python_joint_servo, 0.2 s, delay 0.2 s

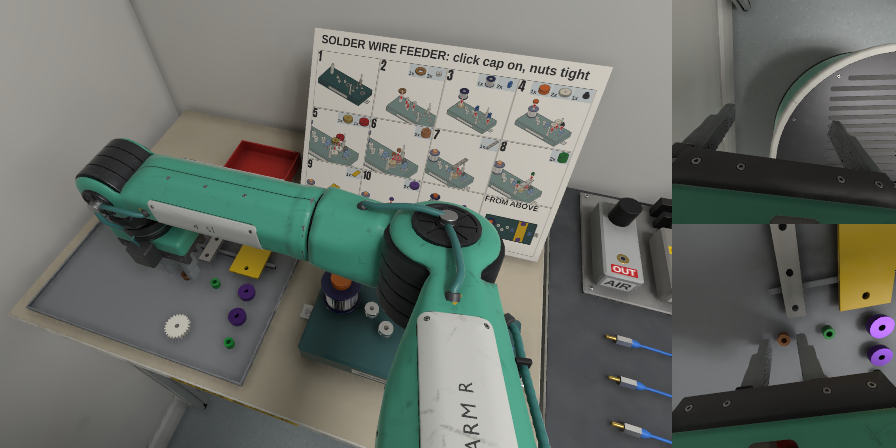R joints 75 -1 -90 83 -105 88 -90, 516 142 892, 0 0 -100, -10 -99 0, 30. L joints -32 8 -10 86 0 -43 1, 185 247 432, 16 -1 -99, -20 -98 -2, 110. Torso joints 666. Camera 262 -185 1434, 58 16 -80, 22 -97 -3
right.servo_j([1.302, -0.013, -1.575, 1.446, -1.838, 1.535, -1.576])
right.gripper.move(0.030)
left.servo_j([-0.562, 0.145, -0.174, 1.492, 0.003, -0.758, 0.022])
left.gripper.move(0.110)
torso.move(0.666)

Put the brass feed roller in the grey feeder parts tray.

right.servo_j([1.407, 0.060, -1.492, 1.577, -1.739, 1.635, -1.536])
right.gripper.move(0.048)
left.servo_j([-0.562, 0.145, -0.174, 1.493, 0.002, -0.758, 0.022])
